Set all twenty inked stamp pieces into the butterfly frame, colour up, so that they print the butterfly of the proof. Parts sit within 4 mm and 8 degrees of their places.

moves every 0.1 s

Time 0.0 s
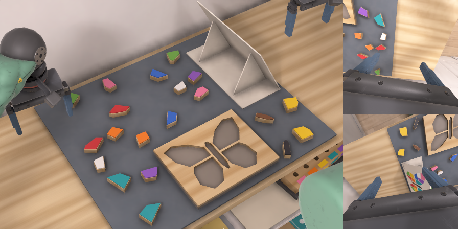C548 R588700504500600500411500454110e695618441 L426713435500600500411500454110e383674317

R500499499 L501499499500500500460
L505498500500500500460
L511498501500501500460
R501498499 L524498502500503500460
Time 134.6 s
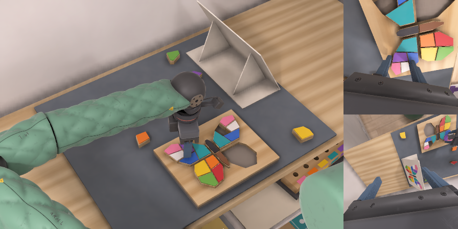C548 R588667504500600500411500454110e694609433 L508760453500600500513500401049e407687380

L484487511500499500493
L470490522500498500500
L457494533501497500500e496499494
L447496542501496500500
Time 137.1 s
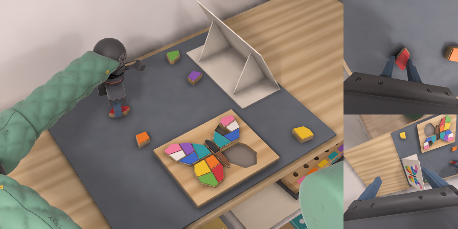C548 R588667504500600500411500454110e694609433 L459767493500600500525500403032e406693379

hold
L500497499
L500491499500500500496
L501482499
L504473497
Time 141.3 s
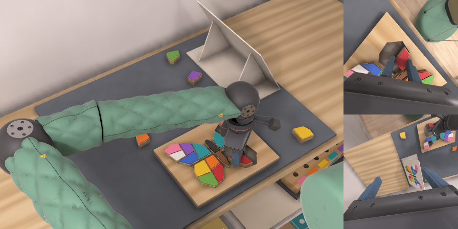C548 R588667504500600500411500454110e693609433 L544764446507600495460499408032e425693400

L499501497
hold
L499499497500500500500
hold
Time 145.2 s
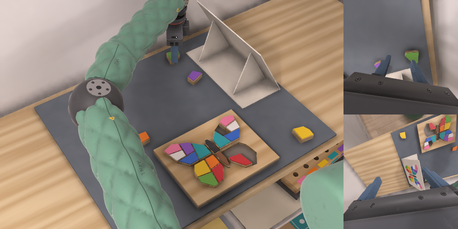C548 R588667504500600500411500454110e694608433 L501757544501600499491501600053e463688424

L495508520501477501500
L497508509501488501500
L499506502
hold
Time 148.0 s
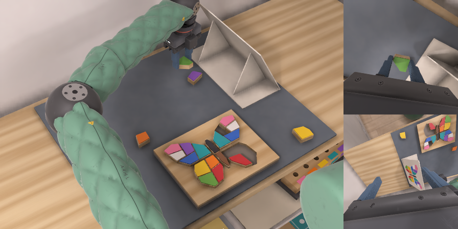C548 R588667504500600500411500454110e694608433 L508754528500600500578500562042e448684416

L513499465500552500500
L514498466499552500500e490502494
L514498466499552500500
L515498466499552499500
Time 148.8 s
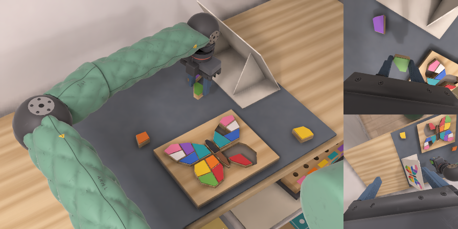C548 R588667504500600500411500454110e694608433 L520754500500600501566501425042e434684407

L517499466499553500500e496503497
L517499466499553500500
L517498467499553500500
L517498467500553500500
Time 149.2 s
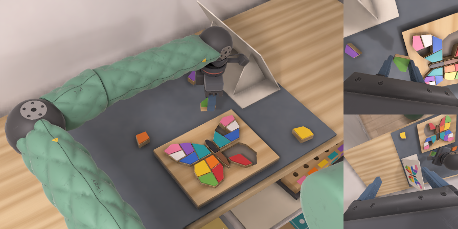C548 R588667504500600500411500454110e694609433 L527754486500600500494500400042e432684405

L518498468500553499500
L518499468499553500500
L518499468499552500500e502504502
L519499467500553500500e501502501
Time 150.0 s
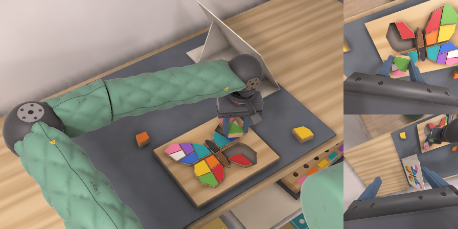C548 R588667504500600500411500454110e693609433 L543754460500600500400500501042e431685405

L520498470500552500500
L519499471500549500500
L516502477500539500500
L510504484500526500500e506505505
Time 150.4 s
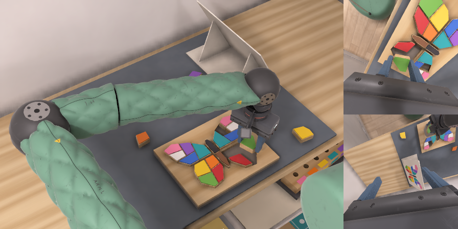C548 R588667504500600500411500454110e693609433 L551754449500600500423500564042e433687407

L505507491500514500500e503506503
L501508496500505500500e502507502
L500508498e503507502
L500504499500500500500e500505501
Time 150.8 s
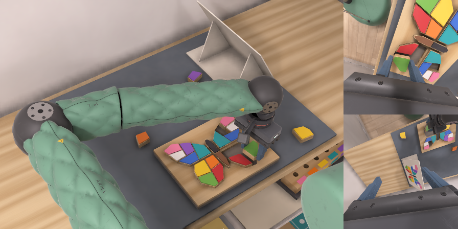C548 R588667504500600500411500454110e693609433 L552758447500600500432500573042e434688407

L500502499
hold
hold
hold
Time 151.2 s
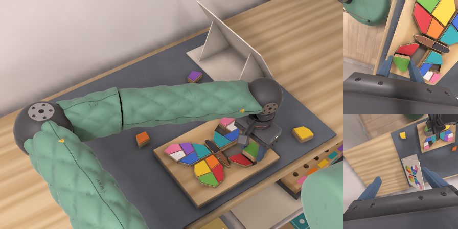C548 R588667504500600500411500454110e694608433 L553759447500600500432500573042e434688407

hold
L499500499
L499501500
L499502500
L499503499
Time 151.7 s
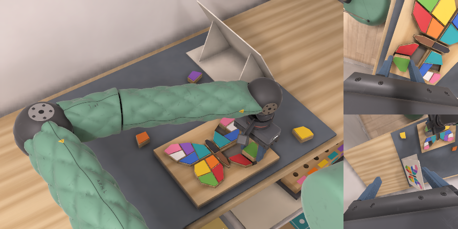C548 R588667504500600500411500454110e693608433 L552760447500600500432500573042e434689407

L499504497
L498504496
L498504497
L499504498
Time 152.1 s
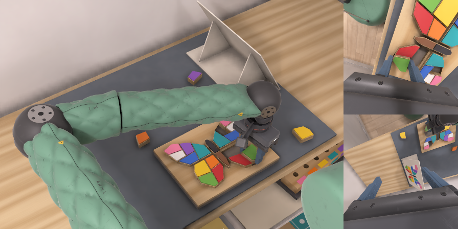C548 R588667504500600500411500454110e693608433 L552762447500600500432500573042e434690407

L500504499
L501504498
L501503498
L501501498
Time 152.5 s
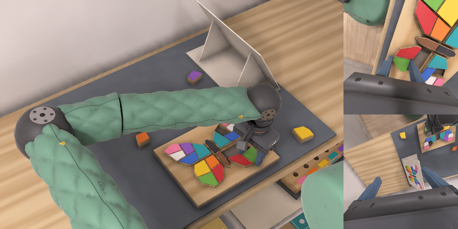C548 R588667504500600500411500454110e693608433 L552764447500600500432500573042e434691407

hold
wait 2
L500498499500500500510
L500498499500500500505
hold
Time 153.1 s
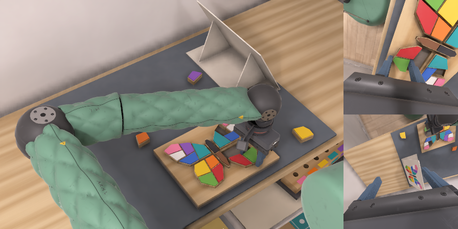C548 R588667504500600500411500454110e693608433 L552764447500600500432500573052e434691408

hold
L500496498
L500492498
L501486500500498500500
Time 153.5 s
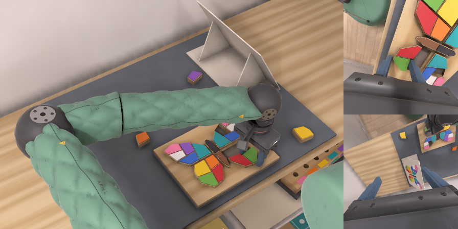C548 R588667504500600500411500454110e693608433 L553763446500600500432500573047e434691408

L504482502500496500500
L512483507500489500504
L524487513500478500500
L535492520501468500500
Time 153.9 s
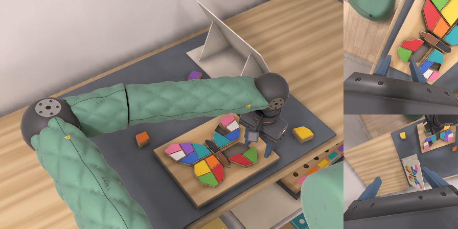C548 R588667504500600500411500454110e694608433 L558757450500600500420500560051e439688411

L542496525501462500500
L545498527500458500500e547503527
L546498527500456499500e548502525
L545499527501457499500
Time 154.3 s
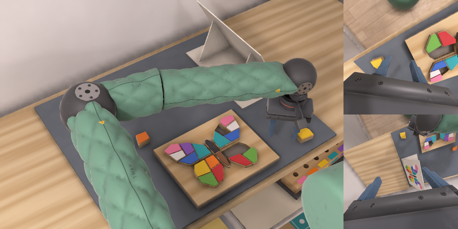C548 R588667504500600500411500454110e693608433 L576756461500600499400500506051e458688422

L541501525501460500500
L533505520501468500500
L523508513501478500500
L512509506501488499500
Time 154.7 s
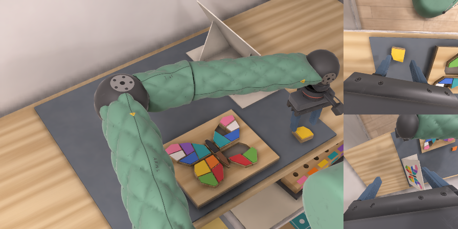C548 R588667504500600500411500454110e693608433 L591759470499600500408499460051e473689428

L504507502
L500504500
L500501499500500500500
hold
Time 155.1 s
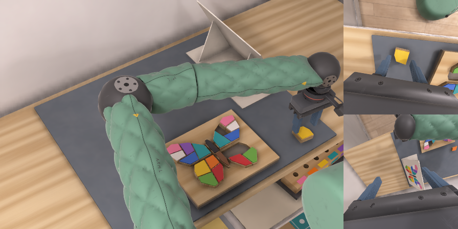C548 R588667504500600500411500454110e693608433 L592761471500600500410500456051e474691428

hold
hold
L498504499
L498510499501499500500
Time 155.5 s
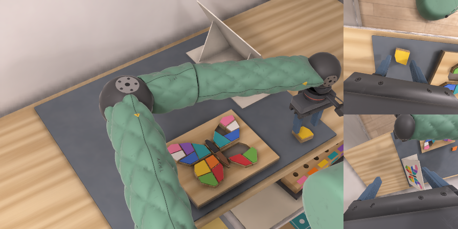C548 R588667504500600500411500454110e693608433 L592762471500600500410500456051e474691428

L498512499
L499510499
L500506499
L500503498500500500487
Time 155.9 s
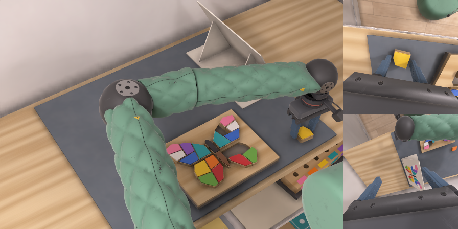C548 R588667504500600500411500454110e693608433 L592767471500600500411500455051e474693428

hold
hold
hold
L500497499500500500496
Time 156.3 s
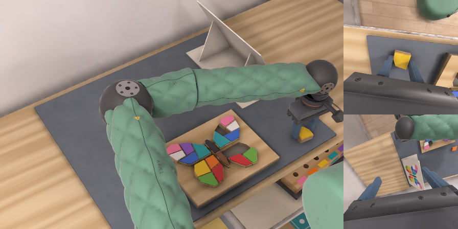C548 R588667504500600500411500454110e693608433 L592767471500600500411500455041e474694428

L500491499
L499483499
L495474498500499500500
L488469495500498500500
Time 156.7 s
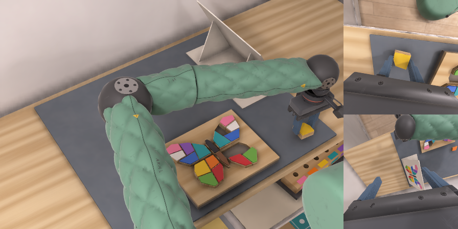C548 R588667504500600500411500454110e693608433 L591762471500600500411500455040e473691428

L474473490500495500500
L459483486500493500500
L445491482500490500500
L436496479500489500500
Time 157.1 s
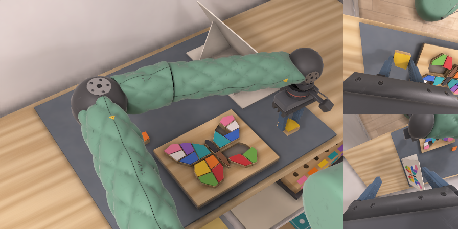C548 R588667504500600500411500454110e693608433 L576754466500600501416500446040e458686421

L434499478499488500500
L437499479499489500500
L451501483499491500500
L467504488500494500500
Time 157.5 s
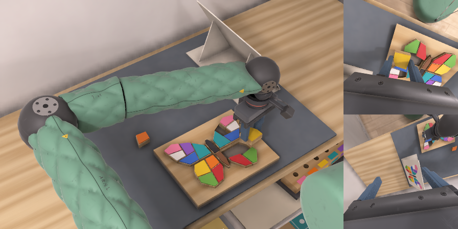C548 R588667504500600500411500454110e694608433 L550754458501600500425501434040e435686408

L482508493500497501500
L493509497500499501500
L499508499e502505502
L500505499e502505502
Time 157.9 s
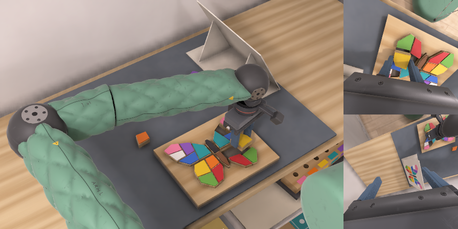C548 R588667504500600500411500454110e694609433 L546758457500600500427500432040e432688405

L500502499e502504502
Le501502501
hold
hold
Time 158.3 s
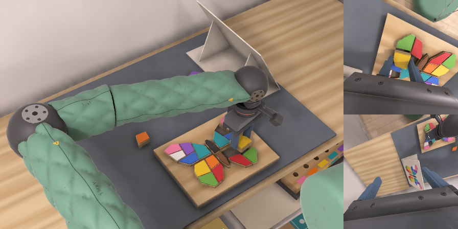C548 R588667504500600500411500454110e693609433 L546759457500600500427500432040e432687405

hold
hold
hold
L500499498
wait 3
L500499499
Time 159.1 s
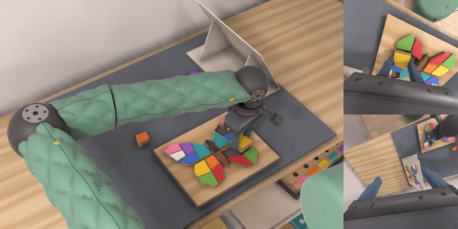C548 R588667504500600500411500454110e693609433 L546759457500600500427500432040e432687405

L500500499
L500502499
L500503499
L500503498
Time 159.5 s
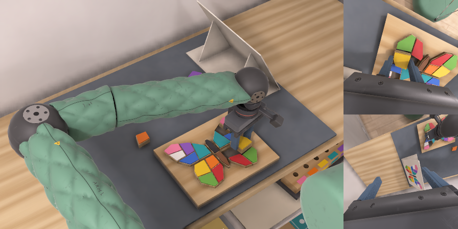C548 R588667504500600500411500454110e693609433 L546760457500600500427500432040e432688406

L500503497
L500503496
L499503497
L499504498
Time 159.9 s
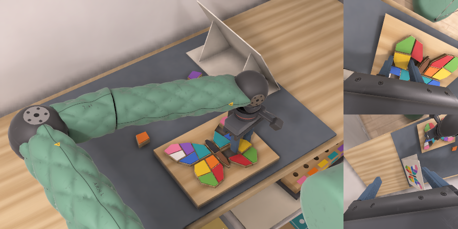C548 R588667504500600500411500454110e693609433 L546762456500600500427500432040e432689406

L500504499
L501504499
L501502500
hold
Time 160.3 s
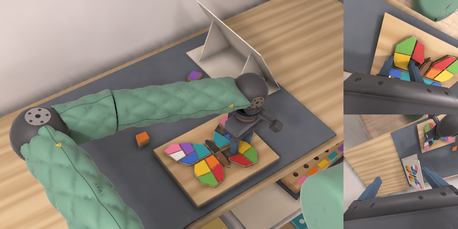C548 R588667504500600500411500454110e693609433 L546764456500600500427500432040e432690406

L500499500
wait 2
L500499500500499500510
L500499500500499500505
hold
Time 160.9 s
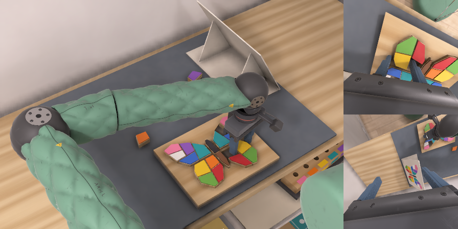C548 R588667504500600500411500454110e693609433 L546764456500600499427499431046e433690406

L500499499501500499500
L500497498
L499493498
L498487499500501500500
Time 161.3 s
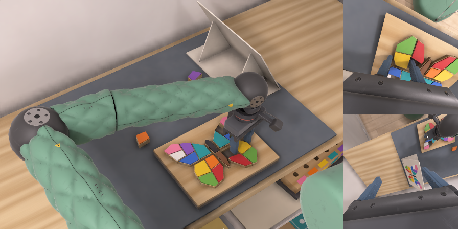C548 R588667504500600500411500454110e693609433 L546763456500600500427500431045e432690406

L494483500500502501500
L484482501500503501500
L465485503500507500500
L446490505500510499500
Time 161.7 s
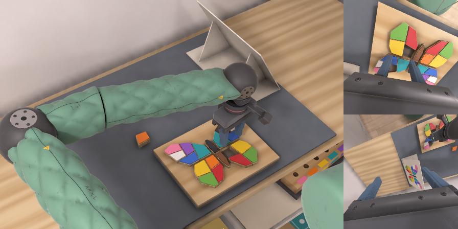C548 R588667504500600500411500454110e693609433 L536757458500600500422500437045e427687401

L432495507500513499500
L424498508500515500500e461502459
L420499509500516501500e465501459
L421499509500515501500e468503460
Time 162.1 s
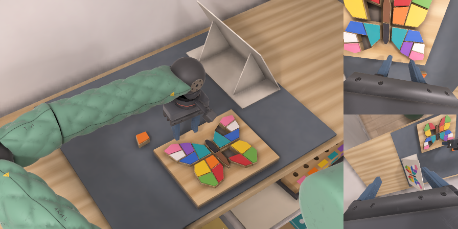C548 R588667504500600500411500454110e693609433 L504756462500600500411500455045e410686384

L427502508500514500500e473505463
L437504507501513500500
L455509504500509500500
L473507503500505501500
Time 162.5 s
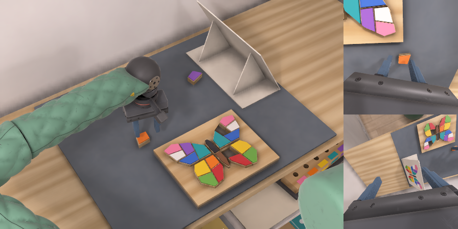C548 R588667504500600500411500454110e694610433 L481759465501600500405501470045e400688370

L489508501
L497506500
hold
hold
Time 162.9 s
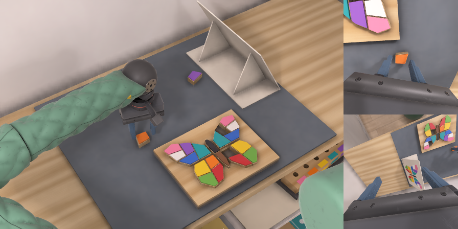C548 R588667504500600500411500454110e694609433 L480761466500600500404500471045e400690369

hold
hold
L500502498
L500507498
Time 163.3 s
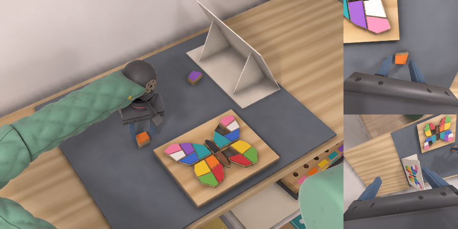C548 R588667504500600500411500454110e694609433 L480762465500600500404500471045e400690369

L500510498
L499509498
L499506498
L500503499500500500487
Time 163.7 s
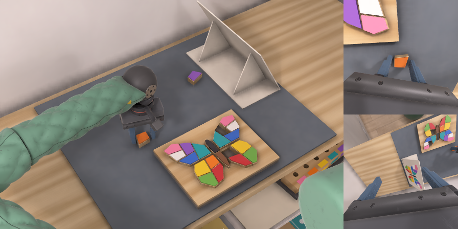C548 R588667504500600500411500454110e694609433 L479766465500600500404500471045e400692369

L500501499
hold
hold
L500498499501500500496
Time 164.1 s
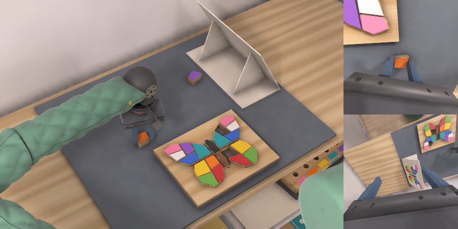C548 R588667504500600500411500454110e694609433 L479766465500600500404500471035e400692369

L500491499
L501483498
L504474498500497499500
L510469496500491500500
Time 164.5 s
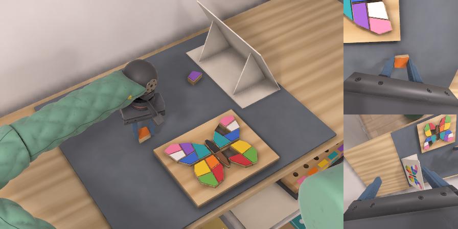C548 R588667504500600500411500454110e694609433 L481759465500600501405500467034e399690369

L525473493500479500500e510487515
L540483490500468500500e514491522
L548492489500461500500e517496526
L551498488500458499500e520499528
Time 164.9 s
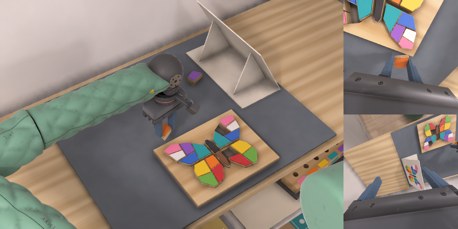C548 R588667504500600500411500454110e694608433 L498753461499600500431500428034e404684375

L552499488500457499500
L552497487500456499500
L553498486500456499500
L552499487500457499500
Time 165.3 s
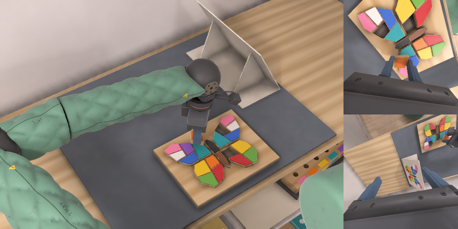C548 R588667504500600500411500454110e694609433 L517753457500600500480500402034e413683387

L552499488500457500500
L546501489500462500500
L535503491500470500500e523501523
L521506493500481499500
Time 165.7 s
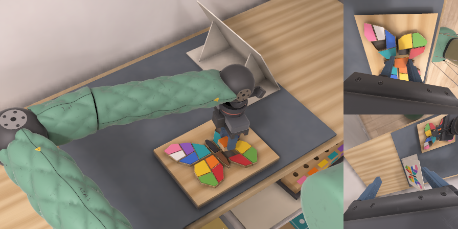C548 R588667504500600500411500454110e693609433 L537754452500600500536500407034e424683398

L508508496500492499500
L501509498
L499505500
L500503499
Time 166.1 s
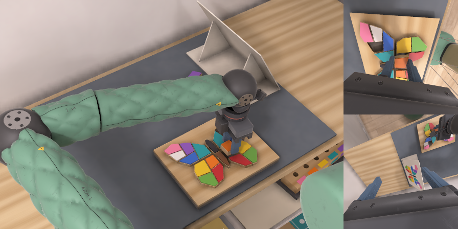C548 R588667504500600500411500454110e693608433 L538758452500600500540500408034e425685400

hold
hold
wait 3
L499498499
hold
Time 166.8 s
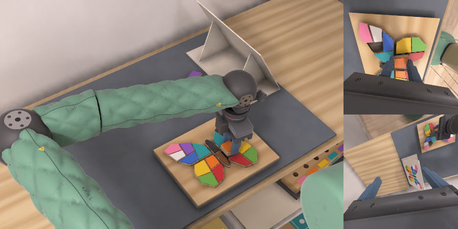C548 R588667504500600500411500454110e694608433 L538758452500600500540500408034e425685400

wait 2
L500500499
L500501499
L500502499
L500503499
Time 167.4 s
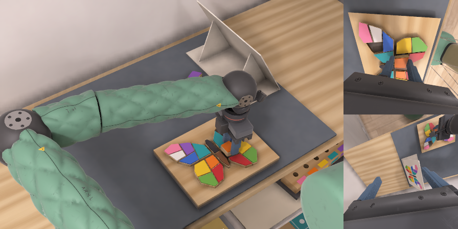C548 R588667504500600500411500454110e694608433 L538759452500600500540500408034e425686400

L501504498
L503503497
L503502498501500500500
L502502498
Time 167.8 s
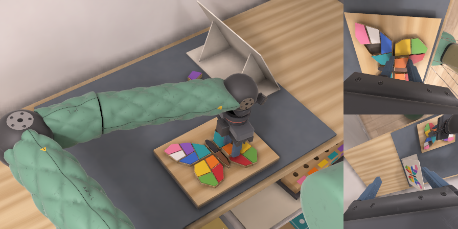C548 R588667504500600500411500454110e694608433 L539761452500600500540500408034e426687400

L500502499
L500502499
hold
hold
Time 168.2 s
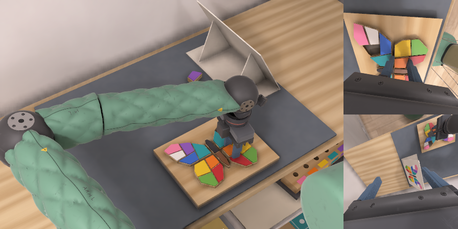C548 R588667504500600500411500454110e693608433 L540762452500600500540500408034e426688400

L500499499500500500510
L500499499500500500505
hold
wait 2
L499497498
